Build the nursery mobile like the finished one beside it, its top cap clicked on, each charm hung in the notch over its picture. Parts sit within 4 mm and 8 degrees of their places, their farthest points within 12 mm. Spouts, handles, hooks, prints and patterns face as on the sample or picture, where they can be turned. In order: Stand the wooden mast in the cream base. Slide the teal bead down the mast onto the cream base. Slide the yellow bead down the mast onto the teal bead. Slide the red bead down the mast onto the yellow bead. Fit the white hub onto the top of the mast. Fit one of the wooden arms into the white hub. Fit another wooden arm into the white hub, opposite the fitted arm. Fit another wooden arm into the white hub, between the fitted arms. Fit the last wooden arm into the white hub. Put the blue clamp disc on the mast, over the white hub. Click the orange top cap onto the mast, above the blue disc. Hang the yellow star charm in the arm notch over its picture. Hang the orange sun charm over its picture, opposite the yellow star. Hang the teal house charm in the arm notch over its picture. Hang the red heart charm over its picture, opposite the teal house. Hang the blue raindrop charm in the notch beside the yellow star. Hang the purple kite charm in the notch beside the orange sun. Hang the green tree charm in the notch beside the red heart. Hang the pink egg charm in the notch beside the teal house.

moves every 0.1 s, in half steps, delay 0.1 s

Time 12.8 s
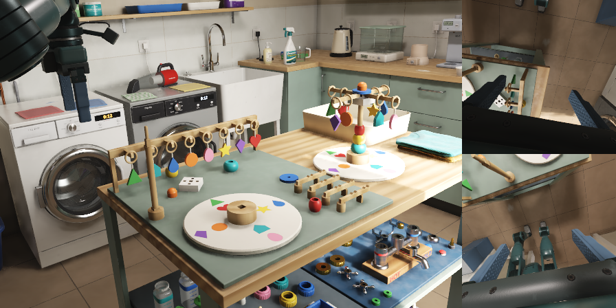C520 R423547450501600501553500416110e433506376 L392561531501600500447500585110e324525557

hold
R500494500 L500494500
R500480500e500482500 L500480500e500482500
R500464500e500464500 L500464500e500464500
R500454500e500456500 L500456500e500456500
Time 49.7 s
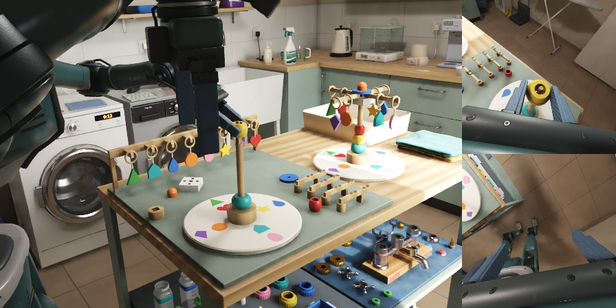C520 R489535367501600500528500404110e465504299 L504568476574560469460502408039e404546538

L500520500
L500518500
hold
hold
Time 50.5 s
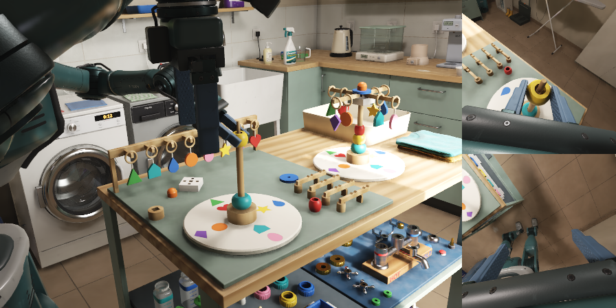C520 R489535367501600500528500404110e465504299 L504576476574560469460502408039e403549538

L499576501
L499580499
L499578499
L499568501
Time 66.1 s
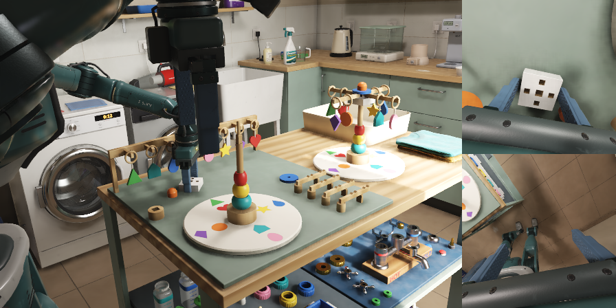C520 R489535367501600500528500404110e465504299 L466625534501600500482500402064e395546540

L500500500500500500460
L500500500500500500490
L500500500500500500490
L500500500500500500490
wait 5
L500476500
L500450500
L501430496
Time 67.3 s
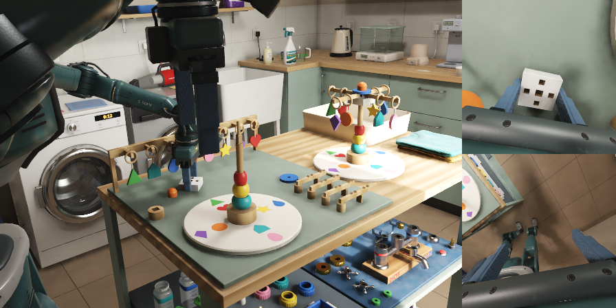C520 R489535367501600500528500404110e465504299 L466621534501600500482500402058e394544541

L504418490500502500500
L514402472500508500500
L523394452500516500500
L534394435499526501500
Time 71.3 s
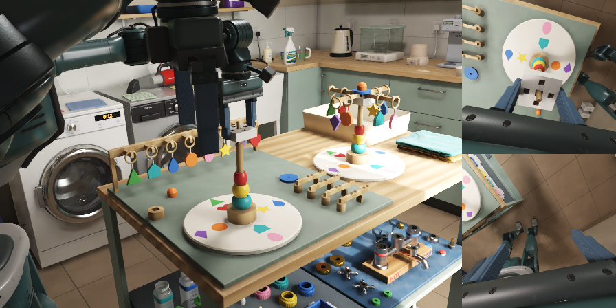C520 R489535367501600500528500404110e465504299 L502571477501600500419501441058e440523520

L499516501
L500510500
hold
hold
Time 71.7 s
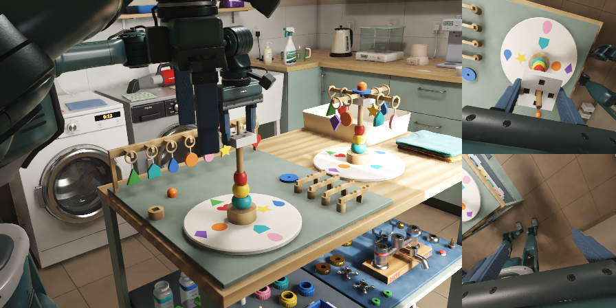C520 R489535367501600500528500404110e465504299 L502573478501600500419501441058e440525521

L500500500500500500510
hold
hold
hold
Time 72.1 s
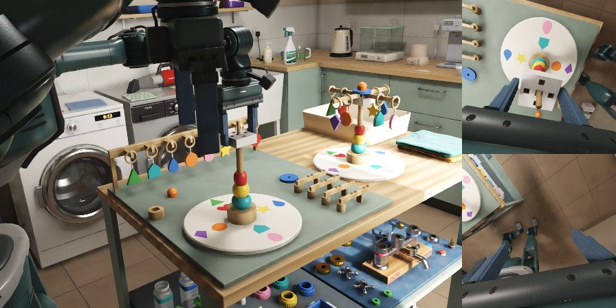C520 R489535367501600500528500404110e465504299 L502573478501600500419501441068e440525521

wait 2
L500474500
L500450500
L501442499
L500450500
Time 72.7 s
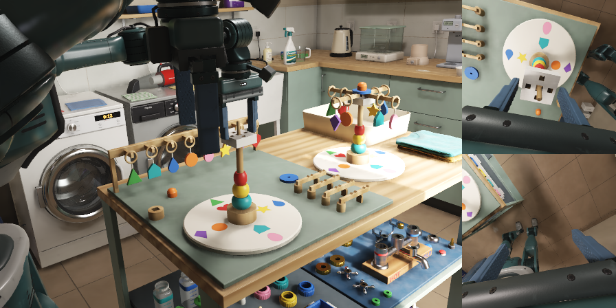C520 R489535367501600500528500404110e465504299 L502566478501600500419501441068e440521520

L500468500
hold
hold
hold
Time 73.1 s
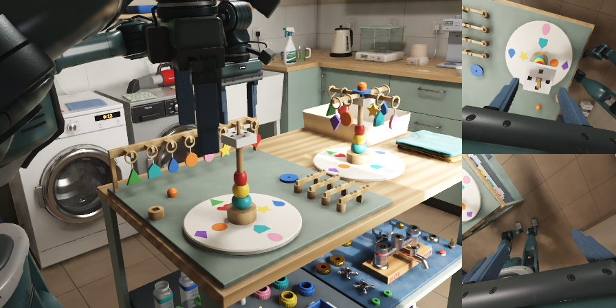C520 R489535367501600500528500404110e465504299 L502561477501600500419501441068e440519520

B501500497
B504498487
B508495472
B512493458
B515491446
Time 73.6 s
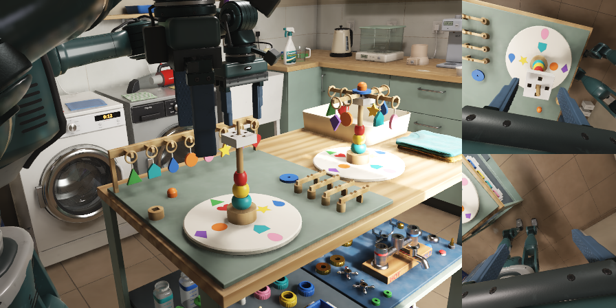C520 R489535361501600500523500403110e460504293 L508561470501600500416501446068e452519515

B518489437
B520487432
B521487429
B520487429
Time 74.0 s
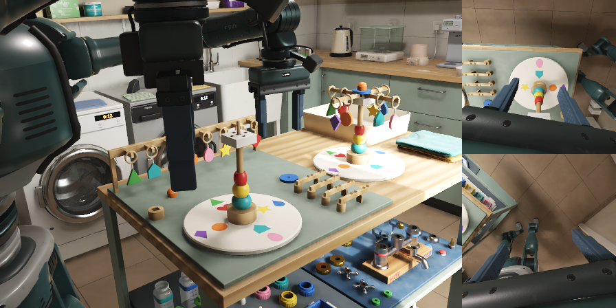C520 R487535339501600500503500400110e445504278 L527561443501600500407501463068e482519496

B519488432
B517489439
B515491448
B511493460
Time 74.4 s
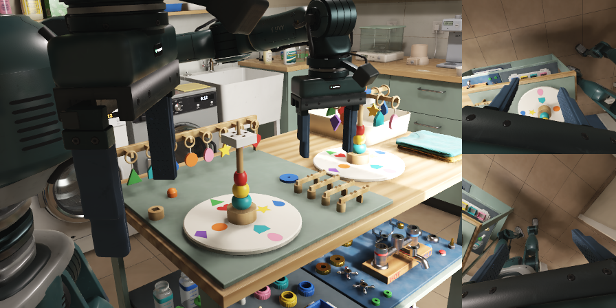C520 R482535320501600500485500401110e432504268 L539561415501600500402501480068e501519479

B507496473
B503498488
hold
hold
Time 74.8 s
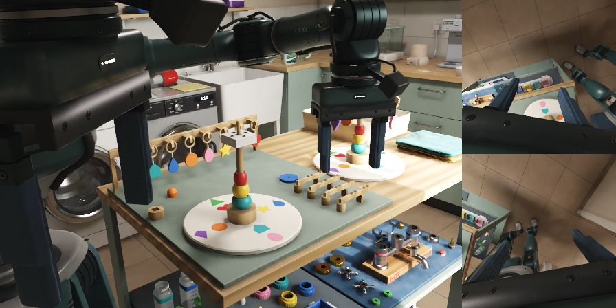C520 R478535311501600500477500403110e423504264 L543561401501600500401501489068e511519468

hold
hold
L500482508500500500460
L500464523500502500460
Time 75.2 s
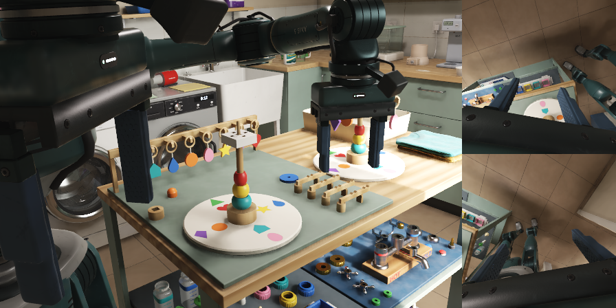C520 R478535311501600500477500403110e423504264 L543561401501600500401501489068e511519468

L500466551500510500460
L500482579500516500467
L501504603500524500500
L503522619500530500500
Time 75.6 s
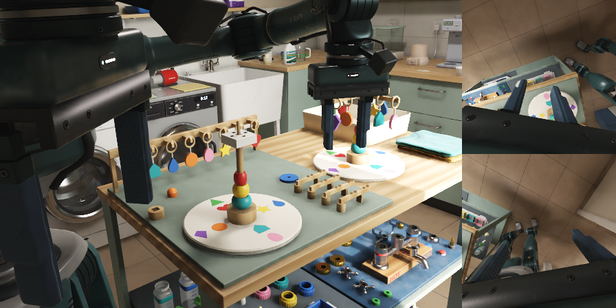C520 R478535311501600500477500403110e423504264 L543555414501600500400501498033e506518481

L501534623500532500500
L501538623501534501500
L500542622501534501500
L500546619500534500500
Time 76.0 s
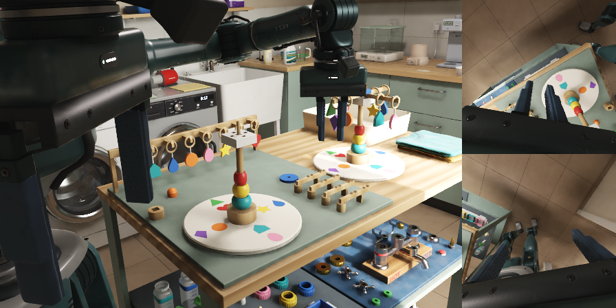C520 R478535311501600500477500403110e423504264 L544561438501600500402501519022e498522496

L501548620500534500500
L501550620501534501500
L501552617501534501500
L501554615500532500500
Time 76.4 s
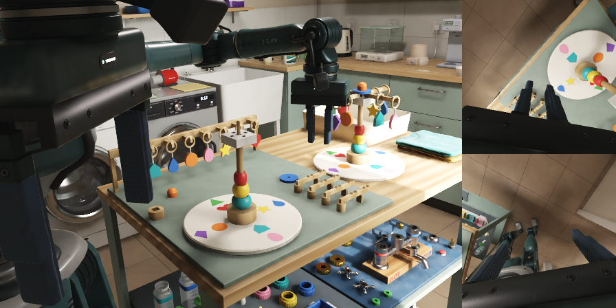C520 R478535311501600500477500403110e423504264 L544573467500600499411501546022e481526512

L501556615500532500500
L501558615501532499500
L501562612501532499500
L501566609500530500500
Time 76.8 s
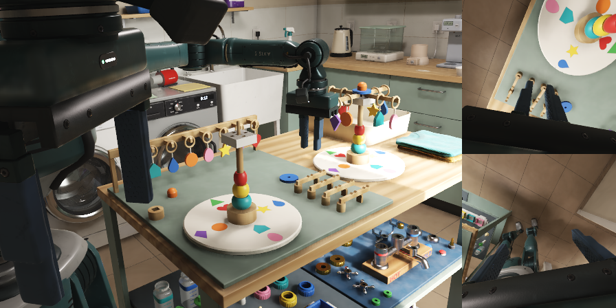C520 R478535311501600500477500403110e423504264 L544586493501600500425501566022e472528518

L501572603500526500500
L501578598501524499500
L500582576501516499500e507512496
L501578549500510500500e520512489
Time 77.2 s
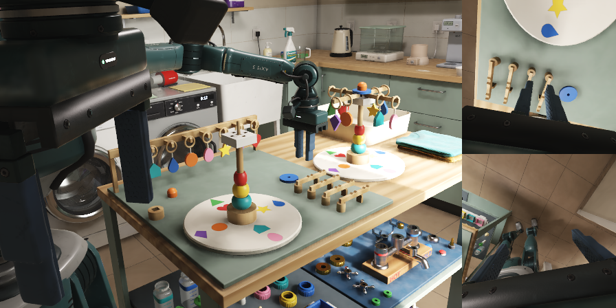C520 R478535311501600500477500403110e423504264 L544600513500600499437501578022e471530518

L503564525
L500550508
L500542500
L500534497
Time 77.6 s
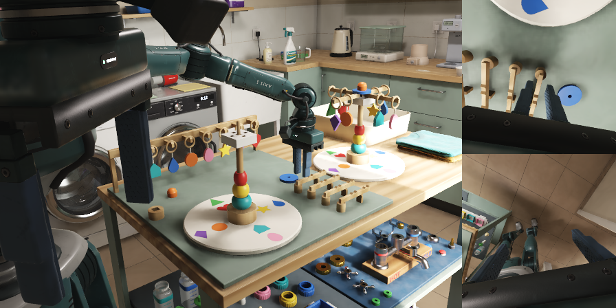C520 R478535311501600500477500403110e423504264 L544616520500600499441501581022e475534516

L500520497
hold
hold
hold
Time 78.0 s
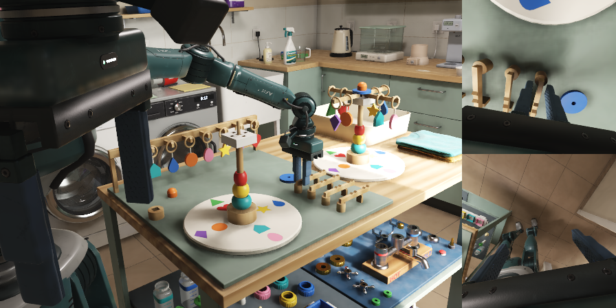C520 R478535311501600500477500403110e423504264 L544620519500600499441501581022e476535515

L501500501501500499478
hold
hold
hold
hold
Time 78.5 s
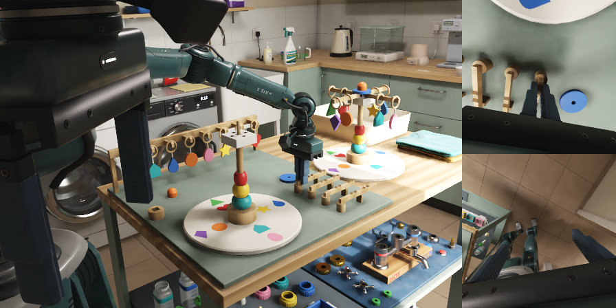C520 R478535311501600500477500403110e423504264 L545620520501600500441501581007e475534515

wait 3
L500486500
L500472500
L500464500
L499462499
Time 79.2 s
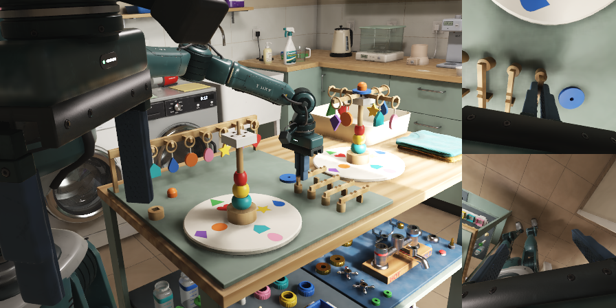C520 R478535311501600500477500403110e423504264 L545616520501600500441501581007e475533516

L492446494
L482430490
L466410477
L453398462
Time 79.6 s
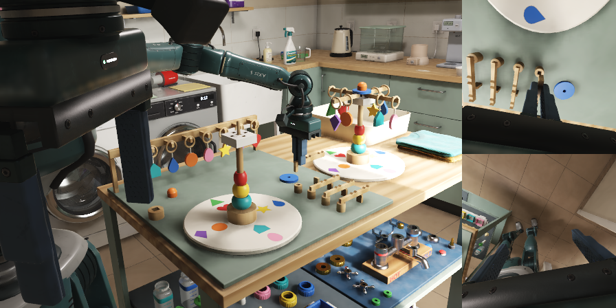C520 R478535311501600500477500403110e423504264 L540600517501600500441501581007e467528521

L446396449
L445400439
L443406432
L441410429
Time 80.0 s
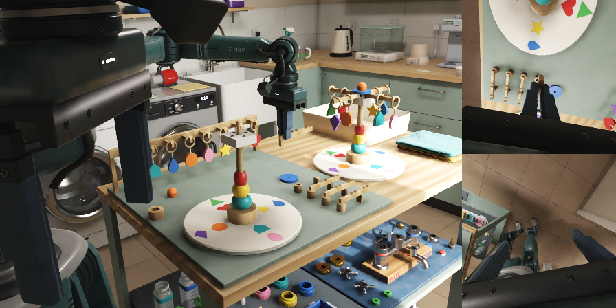C520 R478535311501600500477500403110e423504264 L528578504502600501441500581007e455523525

L438414426
L436420425
L438436429e492502503
L442454436e494504503
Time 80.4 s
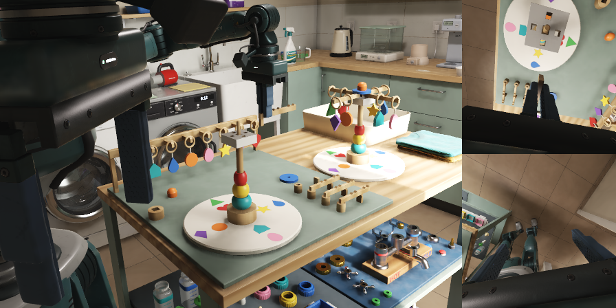C520 R478535311501600500477500403110e423504264 L516562491502600501441500581007e451522525

L458480455e496504501
L475502472
L489508486
hold
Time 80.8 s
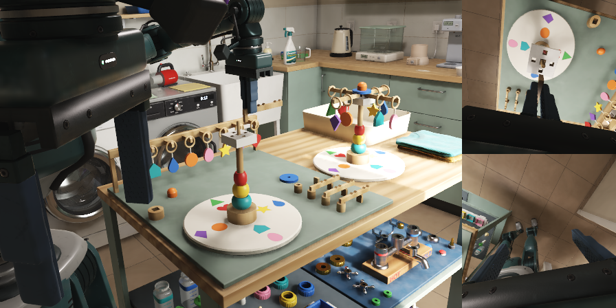C520 R478535311501600500477500403110e423505264 L508559482501600501441500581007e449523526

L500502500500500500500
hold
L500502500
L500512500
L500522500
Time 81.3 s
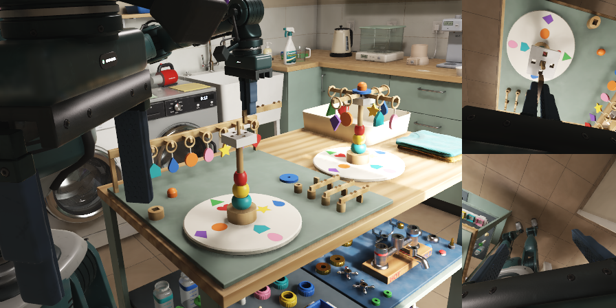C520 R478535311501600500477500403110e423505264 L508559482501600501441500581007e449523526

L500522500
L500518500
L500516500499500501500
L500516500
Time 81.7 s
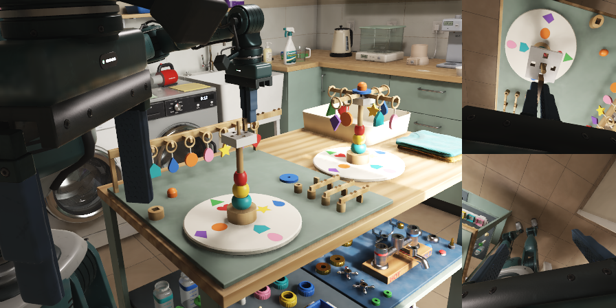C520 R478535311501600500477500403110e423505264 L508564482501600501441500581007e448523526

hold
L500502500
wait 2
L500506500
L500514500
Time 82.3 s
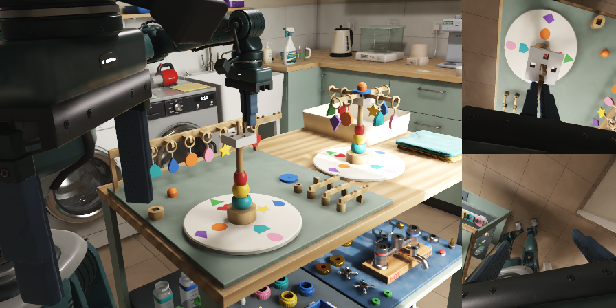C520 R478535311501600500477500403110e423505264 L508566482501600500441500581007e448523526

L500516500
L500514500
L499510499500500497500
hold
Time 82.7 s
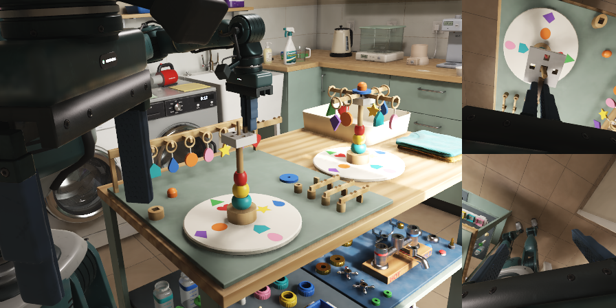C520 R478535311501600500477500403110e423505264 L508569482501600500441500581007e447523526

L500500500500500500500
hold
hold
L500500500500500500510
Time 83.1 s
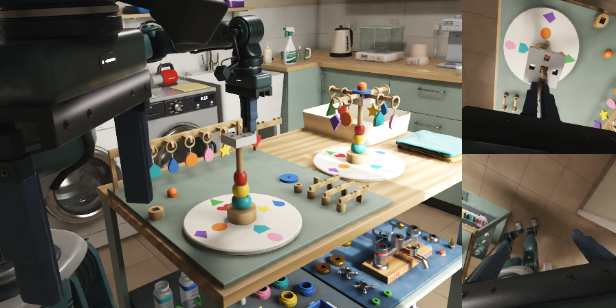C520 R478535311501600500477500403110e423505264 L508569482501600500441501581007e447523526

L500500500500500500508
hold
hold
hold
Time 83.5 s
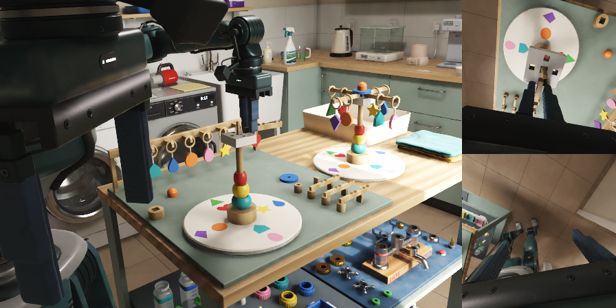C520 R478535311501600500477500403110e423505264 L508569482501600500441501581015e447523526

hold
L500478500500500500507
L500458500
L506456497
L516468496
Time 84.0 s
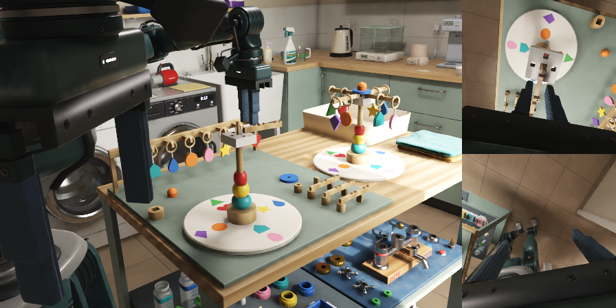C520 R478535311501600500477500403110e423505264 L508563482501600500441501581022e448523526

L542482491
L571496489
L595518493
L605540503
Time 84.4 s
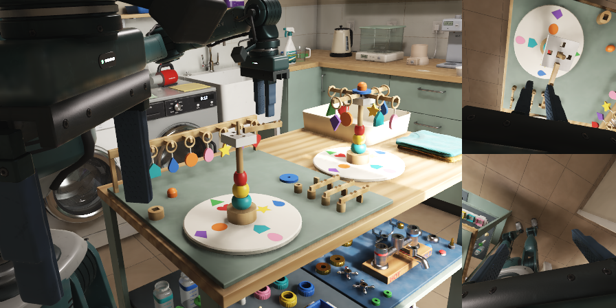C520 R478535311501600500477500403110e423505264 L522561480501600500441501581022e462524522

L599562517e561510476
L589576532501500499500e547510479
L574586548e533510484
L559592557
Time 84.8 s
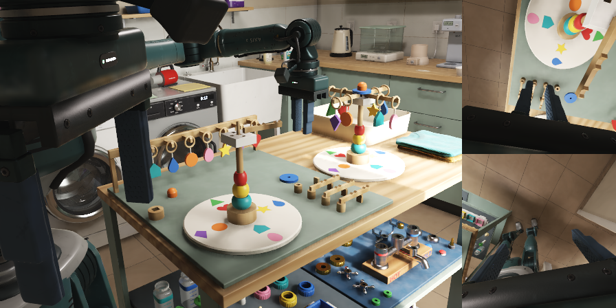C520 R478535311501600500477500403110e423504264 L542576486500600500441500580022e474526517

L547596564
L534598568
L525598571
L518596569
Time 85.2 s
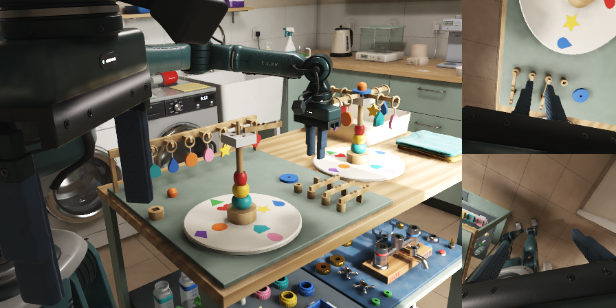C520 R478535311501600500477500403110e423504264 L550594498500600500441500580022e477529515

L510584558
L503570542
L501554524
L500544508
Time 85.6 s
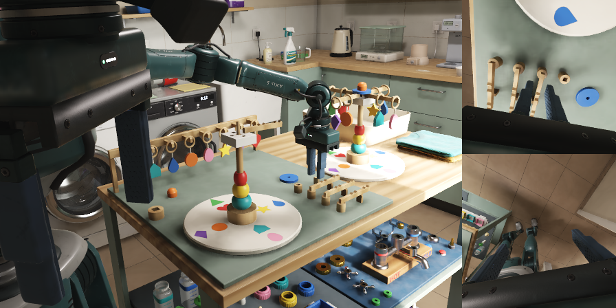C520 R478535311501600500477500403110e423504264 L552613509501600500441501581022e480536512

L500538503
L499534501
L500518500
L500506500
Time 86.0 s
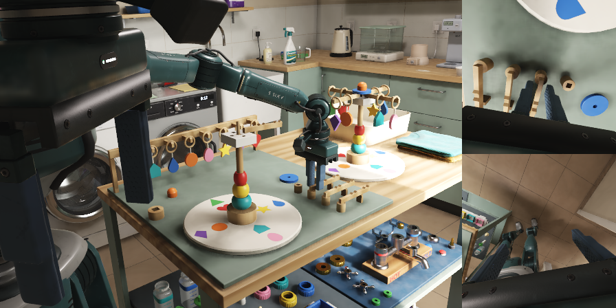C520 R478535311501600500477500403110e423504264 L552620510501600500441500581022e481538511

hold
hold
L500500500500500500478
hold
hold
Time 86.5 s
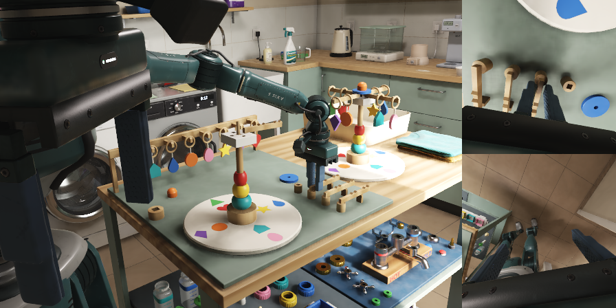C520 R478535311501600500477500403110e423504264 L552620510501600500441501581013e481538511

hold
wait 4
L500486500
L500470500
L500464500
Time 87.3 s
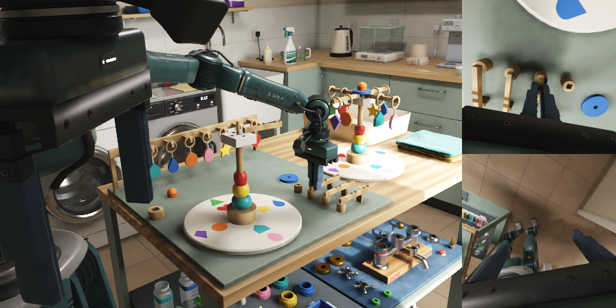C520 R478535311501600500477500403110e423504264 L552619510501600500441500581007e481538511

L501462501500498500500
L508450506500488500500
L511436508501474501500
L508422508501450501500
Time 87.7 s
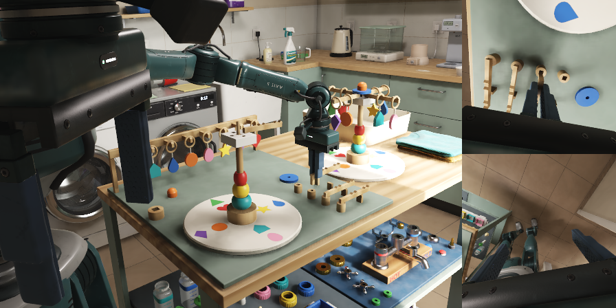C520 R478535311501600500477500403110e423504264 L553608510501600500436500577007e480534513

L501414501500430500500
L492412492500418500500
L482416484500412500500
L472420477500410500500
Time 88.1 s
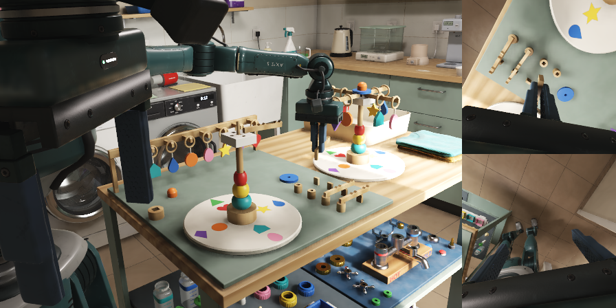C520 R478535311501600500477500403110e423504264 L552589510501600501405500533007e477529515

L465422470499410501500
L458426466499410501500
L453430462500410500500
L446430458500410500500
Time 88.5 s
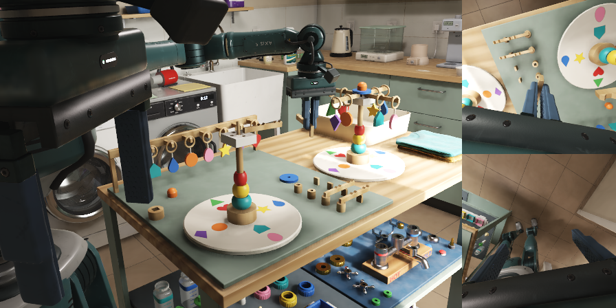C520 R478535311501600500477500403110e423504264 L545574504500600500403500474007e472526518

L442432456499410501500
L436436453499412501500
L432440452500412503500
L426444449500410503500
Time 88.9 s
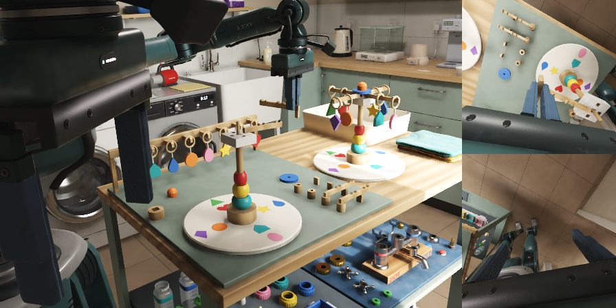C520 R478535311501600500477500403110e423504264 L533559495500600500440500420007e465524521

L424448446499410504500
L419456448499410504500
L417464448499412504500
L417482451499418504500
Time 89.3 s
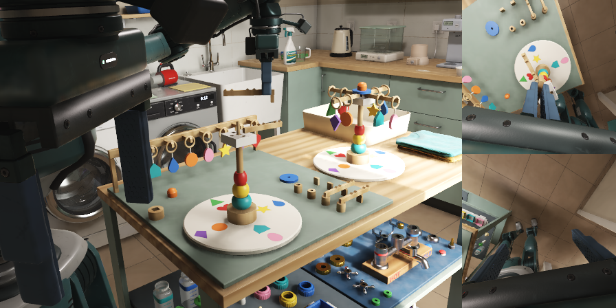C520 R478535311501600500477500403110e423504264 L513547483499600500512500401007e458522524

L422502456497428506500
L438530466496448504500e462506510
L453552476497466503500e459508510
Re500498500 L473558487e465508507
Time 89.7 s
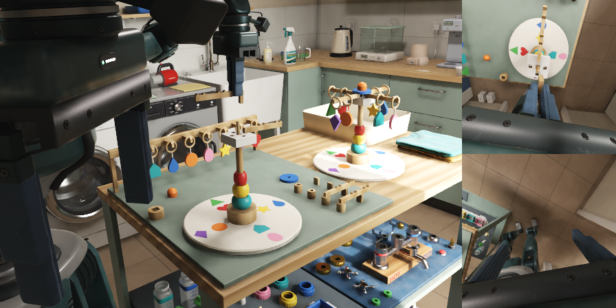C520 R478535311501600500477500403110e423505264 L499548475498600498553499415007e452522525

L489550494499496501500
L496532499
hold
hold
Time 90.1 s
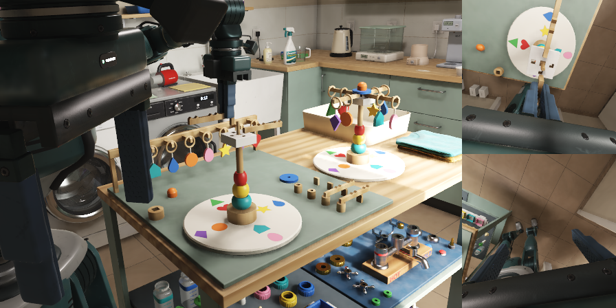C520 R478535311501600500477500403110e423505264 L495559473497600497559499419007e446523526

hold
L500512497
L500522497503498500500
L499522499
L499518499
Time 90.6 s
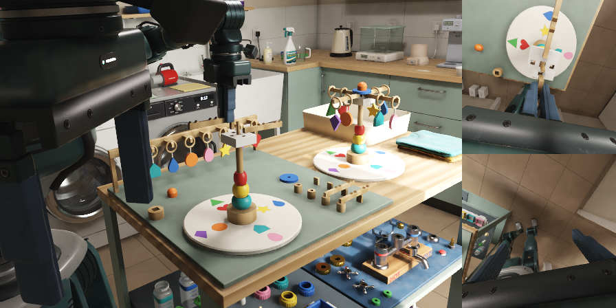C520 R478535311501600500477500403110e423505264 L495561473497600498559500420007e446523526

L500516500
L500516500
hold
L500502500
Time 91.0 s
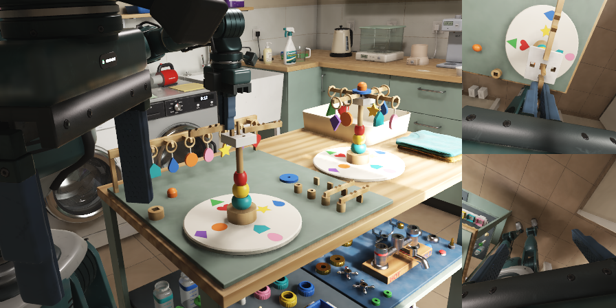C520 R478535311501600500477500403110e423505264 L495565473497600498560500420007e445523526

hold
hold
L500508500500500497500
L500516500501500496500
L499518501503500494500
